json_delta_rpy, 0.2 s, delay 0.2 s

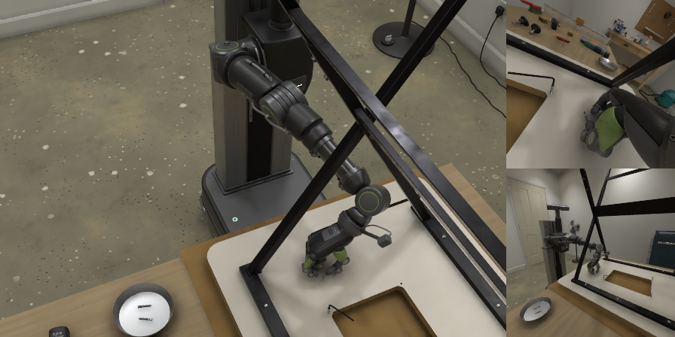R 636 -162 35, 27 -9 -96, -26 -96 2, 9, tips 19 34 96, 21 68 97, 6 50 71, -12 46 64, -26 43 58. Camera 1248 -621 1218, -61 28 -74, 40 92 1

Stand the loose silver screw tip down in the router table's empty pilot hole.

{"arm": {"position": {"x": -0.4, "y": -0.5, "z": -1.3}, "grip": 0.09, "thumb": {"thumb_x": -0.7, "thumb_y": 2.2, "thumb_z": 0.4}, "index": {"index_x": 0.1, "index_y": -2.9, "index_z": 0.3}}}
